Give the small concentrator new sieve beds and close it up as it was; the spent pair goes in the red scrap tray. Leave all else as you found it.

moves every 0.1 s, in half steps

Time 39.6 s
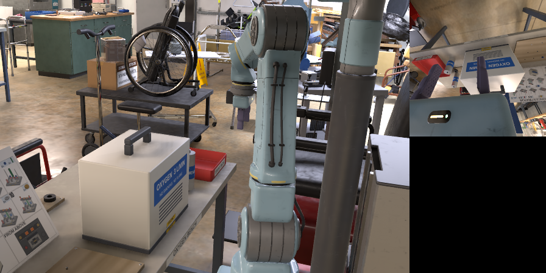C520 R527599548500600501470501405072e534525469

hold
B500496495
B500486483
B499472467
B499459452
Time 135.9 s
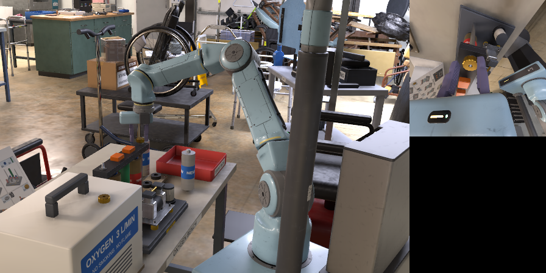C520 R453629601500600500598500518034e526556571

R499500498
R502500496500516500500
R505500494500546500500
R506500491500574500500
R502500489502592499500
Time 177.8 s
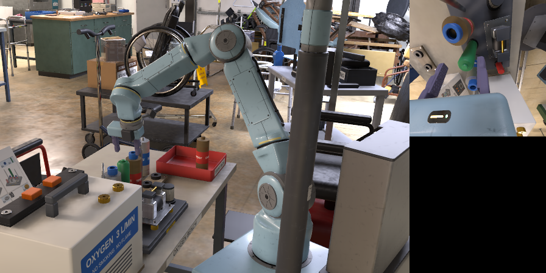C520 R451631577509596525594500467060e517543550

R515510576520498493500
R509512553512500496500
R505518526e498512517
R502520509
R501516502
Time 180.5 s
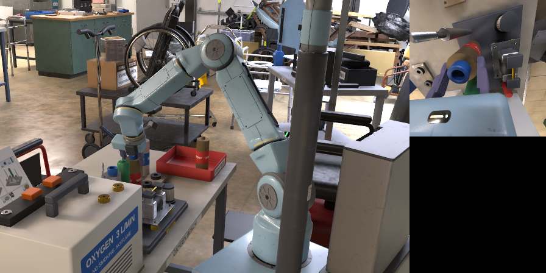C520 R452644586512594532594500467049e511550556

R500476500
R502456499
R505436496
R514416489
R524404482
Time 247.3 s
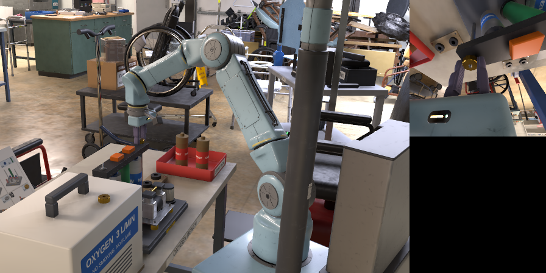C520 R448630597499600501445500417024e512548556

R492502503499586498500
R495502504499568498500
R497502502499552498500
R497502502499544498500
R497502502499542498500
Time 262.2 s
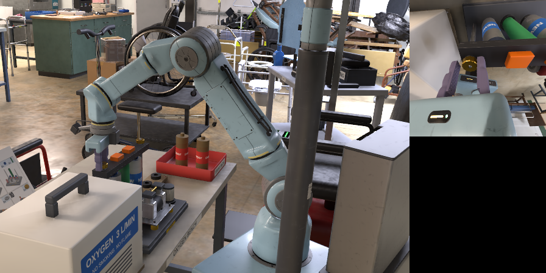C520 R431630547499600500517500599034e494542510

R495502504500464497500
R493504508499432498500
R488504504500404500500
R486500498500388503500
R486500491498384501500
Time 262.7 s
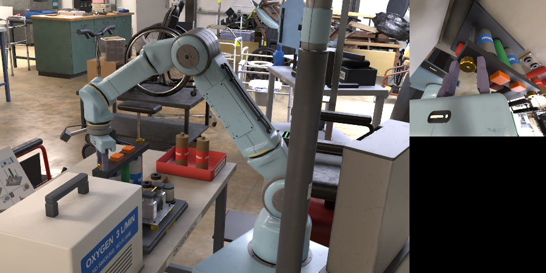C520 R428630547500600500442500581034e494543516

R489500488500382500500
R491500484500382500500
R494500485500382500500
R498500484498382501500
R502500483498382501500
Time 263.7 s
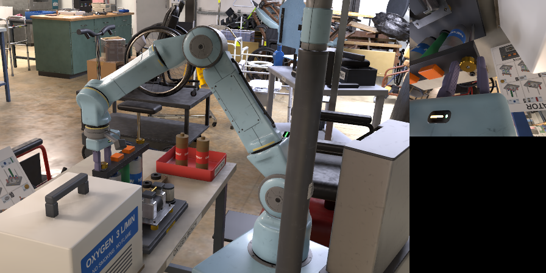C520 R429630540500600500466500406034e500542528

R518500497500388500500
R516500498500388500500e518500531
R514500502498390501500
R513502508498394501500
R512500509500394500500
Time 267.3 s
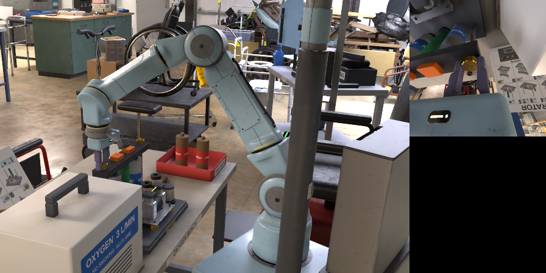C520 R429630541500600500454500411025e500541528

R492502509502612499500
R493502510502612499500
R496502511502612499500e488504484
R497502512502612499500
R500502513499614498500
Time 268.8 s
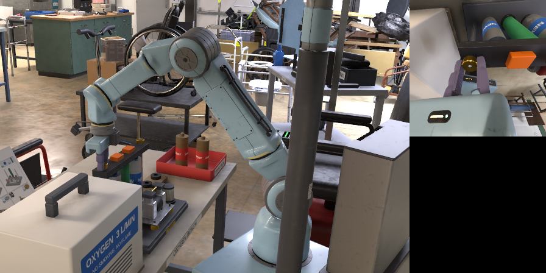C520 R431630547500600500518500598025e494542510

hold
R500500500500500500500
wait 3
R500500500500500500510
R500500500500500500509
hold
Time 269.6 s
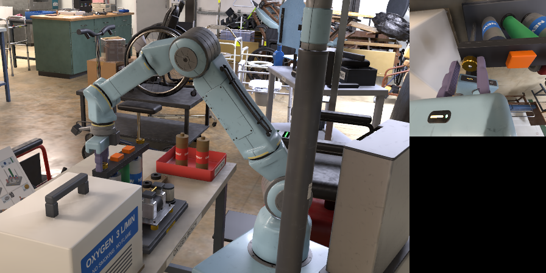C520 R431630547500600500518500598034e494542510

hold
R498500501500496500500
R496500505500468500500
R493502508500436500500
R490502503500408500500
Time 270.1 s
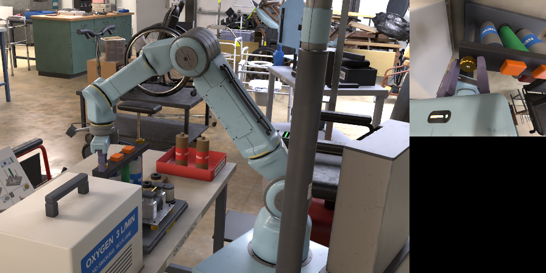C520 R430630548500600500486500599034e494542512

R485500496498390501500
R484500492498384501500
R487500490500384500500
R489500486500382500500
R494500485498382501500
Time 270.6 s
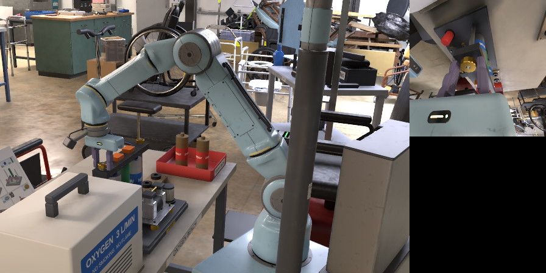C520 R427630545500600500405500532034e495543519

R498500484498382501500
R502500483500382500500
R505500484500384500500
R506500485500386500500
R509498488498388501500
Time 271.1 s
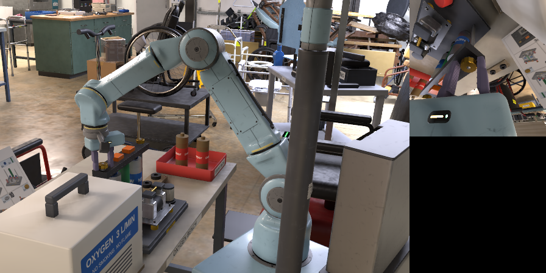C520 R428630541500600500428500431034e498542525

R513498490498388501500
R515500494500388500500
R516500495500388500500
R514500499498390501500
R515500504498392501500e518500534
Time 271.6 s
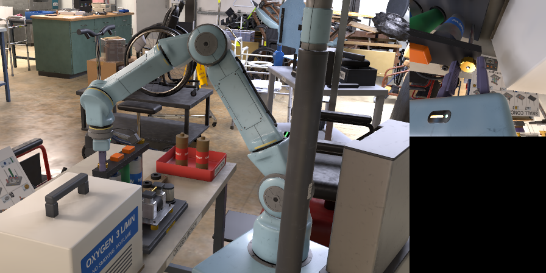C520 R432630540500600500524500403034e503541531

R515502506500394500500e516502535
R512500509500392500500
R510500510498394501500
R508500511498394501500
R506500515498394501500
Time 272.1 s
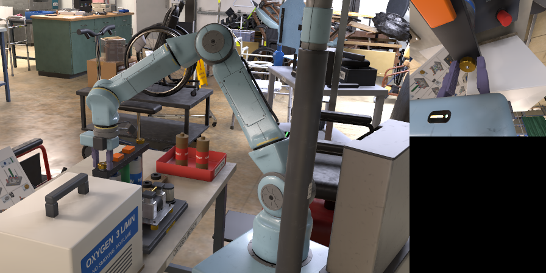C520 R434630543500600500595500469034e507542540

R502500516500396500500
R499500516500398500500
R496500511498404501500
R490500507498414501500
R491500504500442500500
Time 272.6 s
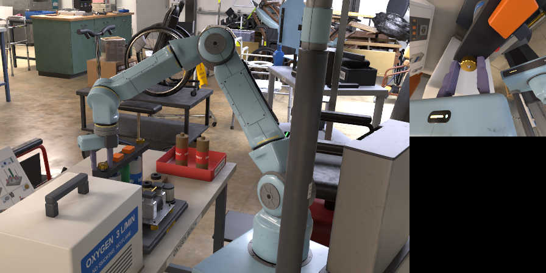C520 R433630546500600500585500553034e508546548

R496500501500476500500
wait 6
R499500498
hold
hold
R500500500500500500488
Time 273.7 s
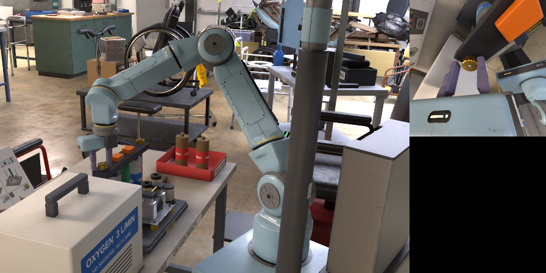C520 R433630546500600500582500557034e508546549

hold
hold
hold
hold
R500500500500500500496
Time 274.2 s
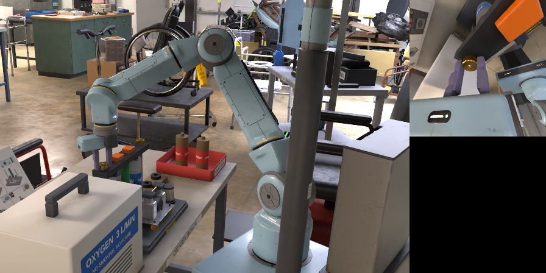C520 R433630546500600500582500557025e507546549

R500500500500510500500
R502500496500540500500
R502500493500570500500
R503500490500592500500
R502500489502602499500
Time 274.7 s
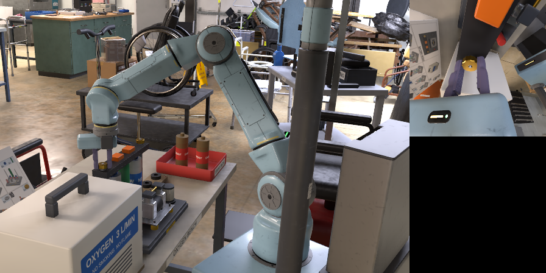C520 R433630544500600500599500513025e507544545

R499500488502606499500
R497500490502606499500
R496502491500606497500e491496474
R494502492500608497500e489498476
R492502493500608497500e487498472
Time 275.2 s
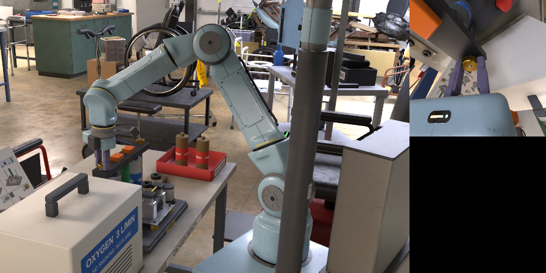C520 R432630541499600500565500424025e505542537

R491502494500608497500e485498474
R490502497500608497500
R492502499502610499500
R490502500502612499500
R491502504499614498500
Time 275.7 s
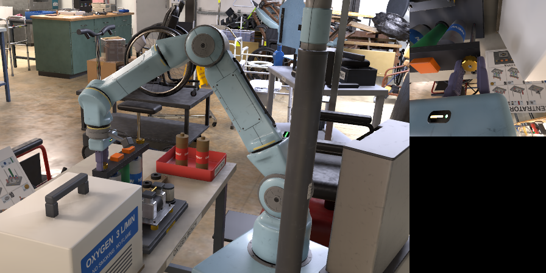C520 R429630541500600500468500405025e501541529

R492502506499614498500
R493502508500612497500
R496502508500612497500
R497502510502612499500
R500502510502612499500
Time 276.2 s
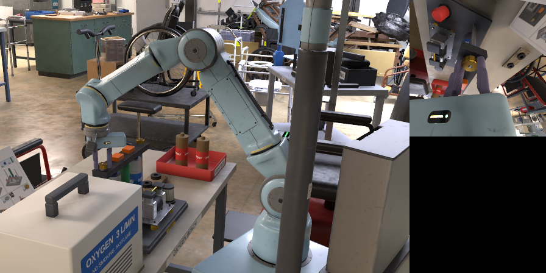C520 R427630543500600500402500482025e497542523

R503502510500614497500
R504502509500616497500
R507502510502618499500
R509502508502618499500
R511502504500618500500
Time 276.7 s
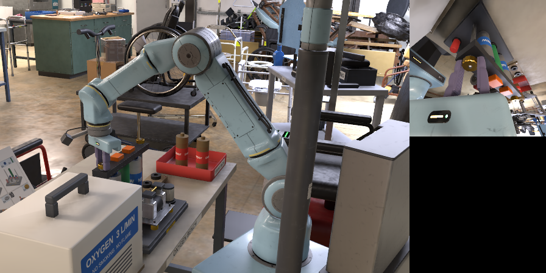C520 R429630546500600500439500579025e494542515

R512502503500616500500e496500478
R511502502500602497500
R510502500500582497500
R504502499500546500500
R502502499500516500500
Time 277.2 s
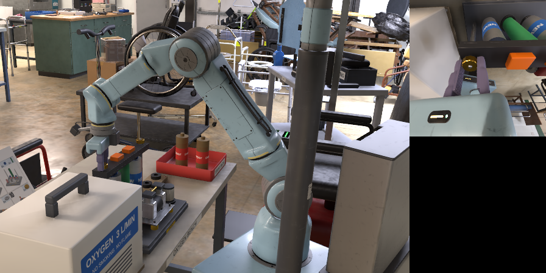C520 R431630547500600500516500599025e494542510

hold
hold
R500502500500498500510
R500502500500498500509
hold
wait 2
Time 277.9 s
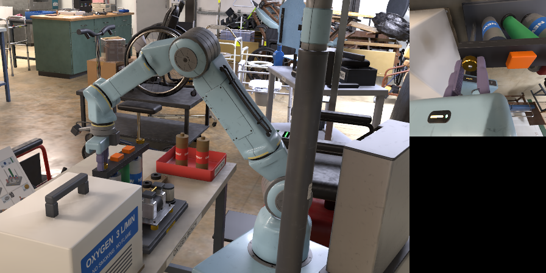C520 R431630547500600500518500598027e494542510

hold
R500500500500494500500
R495500504500466500500
R492500506500434500500
R487500502498408501500
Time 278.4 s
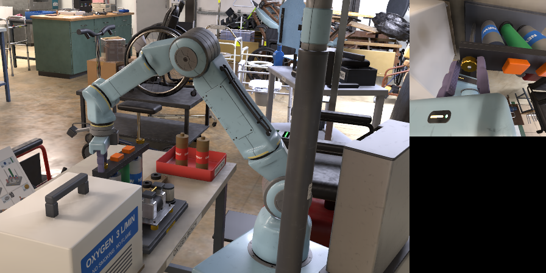C520 R430631548500600500492500600034e494543512

R485500496498390501500
R485500494500384500500
R487500490500382500500
R489500486498382501500
R494500485498382501500
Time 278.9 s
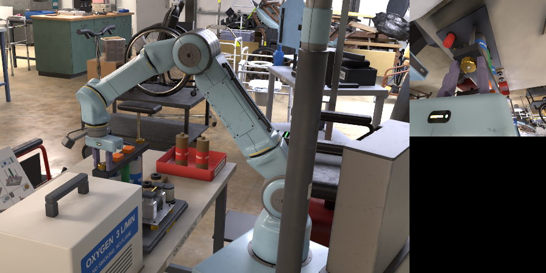C520 R427631545500600500409500541034e495543519

R498500484500380500500
R501500482500382500500
R505498484498384501500
R508498487498388501500
R510500490500388500500
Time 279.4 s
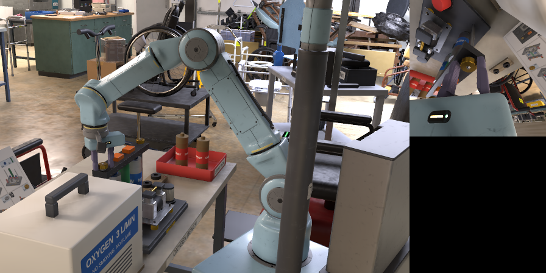C520 R427630541500600500423500437034e498542525

R512500489500388500500
R515500494498388501500e518496531
R518500497498388501500e520498533
R516500501500390500500
R514500502500392500500
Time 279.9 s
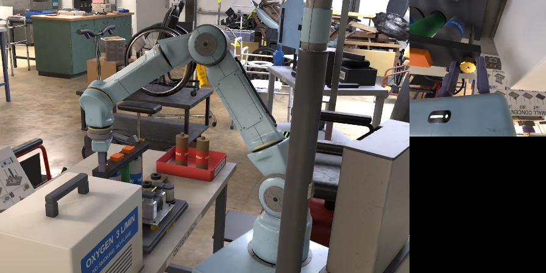C520 R431631540500600500516500401034e503541532

R514500505498392501500
R512500509498394501500
R511500512498394501500
R508500514500394500500
R506500515500392500500
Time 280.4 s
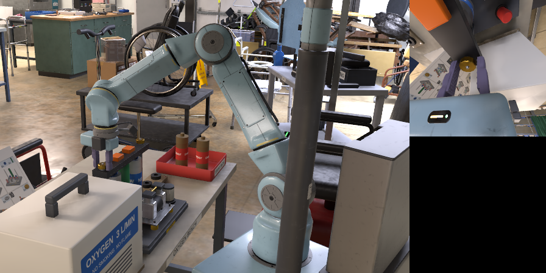C520 R434631542500600500592500462034e507542540

R501500514498396501500
R498500514498398501500
R494500512500404500500
R490500507500418500500
R492500503498446501500
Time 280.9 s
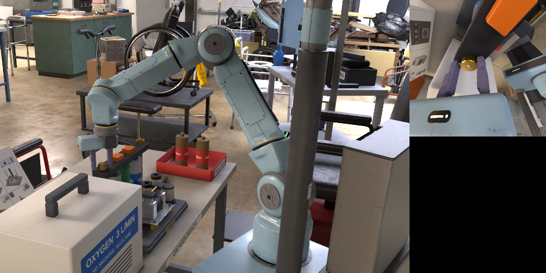C520 R433630545500600500587500550034e508546548

hold
hold
R500500500500500500488
hold
hold
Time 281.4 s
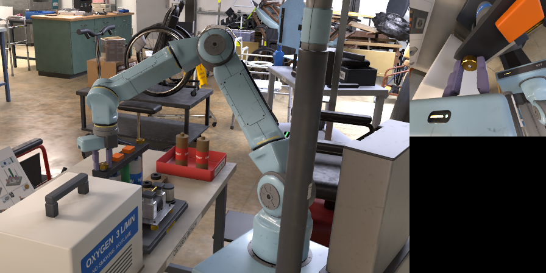C520 R433631546500600500582500558025e508547549

hold
R500500500500502500500
R500500497500528500496
R502500493502560499500e498494487
R501500492502584499500
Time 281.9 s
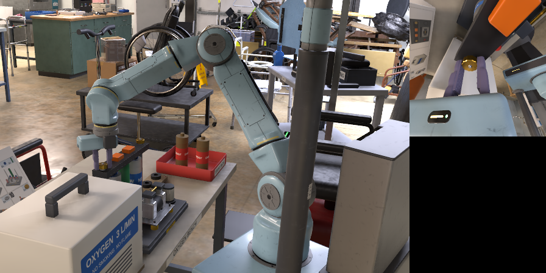C520 R433631545500600500592500538025e507546548

R502500489502600499500
R499500488502606499500
R497500490502608499500
R496502491500606497500
R494502492500608497500
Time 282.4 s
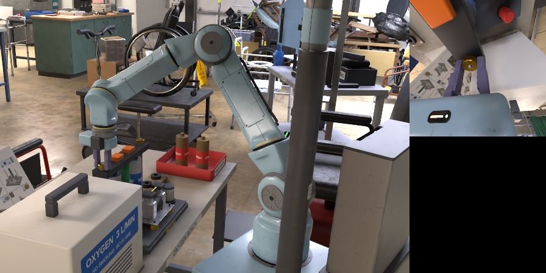C520 R433630542500600500584500445025e505543539

R494502492502608499500
R492502493502608499500
R492502496499608498500
R492502499499608498500
R490502500500612497500
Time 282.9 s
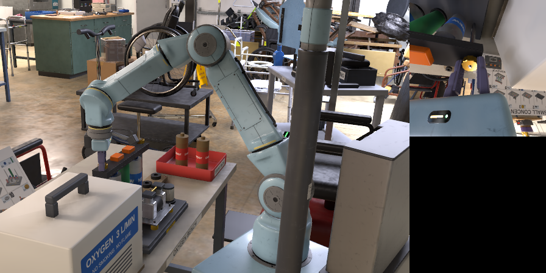C520 R430630541499600500497500400025e502541531

R491502502500614497500
R492502503500614497500
R495502506502612499500
R496502508500612497500
R497502510499612498500e488502484
